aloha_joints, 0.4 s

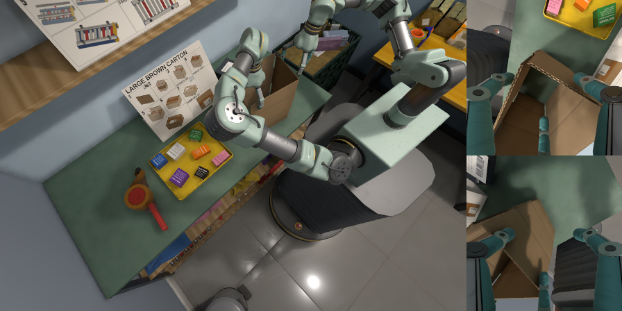R joints 112 28 -88 102 -98 100 21, 459 -43 1070, 2 24 -97, -91 -39 -12, 104, tips 0 -60 146, 52 30 146, -52 30 146. L joints 132 40 -116 106 -91 103 80, 445 209 1077, 0 0 -100, 59 81 0, 104, tips 0 60 147, 52 -30 146, -52 -30 146. Torso joints 306. Base. Camera 10 579 1782, 35 -21 -91, -60 -80 -5
[2.312, 0.694, -2.019, 1.856, -1.594, 1.800, 1.388, 0.73, 0.000, 0.060, 0.147, 0.052, -0.030, 0.146, -0.052, -0.030, 0.146, 1.948, 0.483, -1.542, 1.783, -1.709, 1.749, 0.372, 0.73, 0.000, -0.060, 0.146, 0.052, 0.030, 0.146, -0.052, 0.030, 0.146, 0.306, 0.000, 0.000, 0.000]

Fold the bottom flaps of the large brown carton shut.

[2.286, 0.638, -1.983, 1.857, -1.579, 1.776, 1.460, 0.73, 0.000, 0.060, 0.147, 0.052, -0.030, 0.146, -0.052, -0.030, 0.147, 1.931, 0.401, -1.540, 1.739, -1.723, 1.728, 0.415, 0.73, 0.000, -0.061, 0.147, 0.052, 0.030, 0.146, -0.052, 0.030, 0.147, 0.307, 0.000, 0.000, 0.000]
